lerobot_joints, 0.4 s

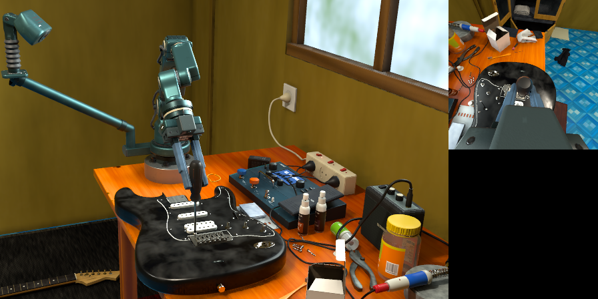R joints 11 29 76 15 36 -23, 456 -95 894, 64 3 -77, 3 -100 -1, 25. Camera 1474 -485 1359, -86 38 -34, 40 92 3
{"j1.pos": 11.5, "j2.pos": 29.4, "j3.pos": 76.0, "j4.pos": 15.3, "j5.pos": 36.4, "j6.pos": -22.5, "grip.pos": 32}

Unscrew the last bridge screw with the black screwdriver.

{"j1.pos": 22.4, "j2.pos": 44.9, "j3.pos": 45.6, "j4.pos": 33.8, "j5.pos": 67.5, "j6.pos": -60.9, "grip.pos": 0}
